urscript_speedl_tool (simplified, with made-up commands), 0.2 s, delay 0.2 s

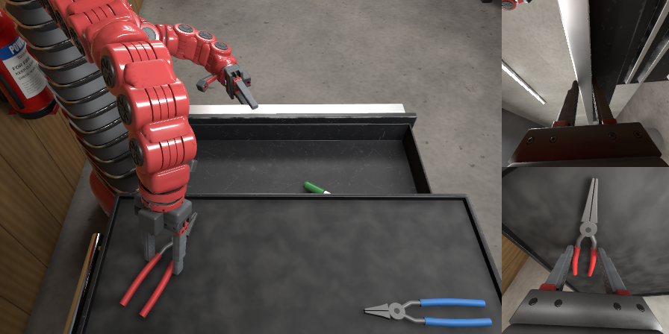R -168 622 281, -15 94 -30, 90 0 -44, 47. L -13 681 706, 43 0 -90, 0 100 0, 24. Camera 745, -2 79 61, 100 3 0

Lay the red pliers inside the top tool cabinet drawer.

right: speedl(in_tool([0.044, -0.015, -0.121, -0.15, -0.03, -0.53]), a=5)
right: rq_move(137)
left: speedl(in_tool([0.000, 0.000, 0.000, 0.00, 0.00, 0.00]), a=5)
left: rq_move(254)
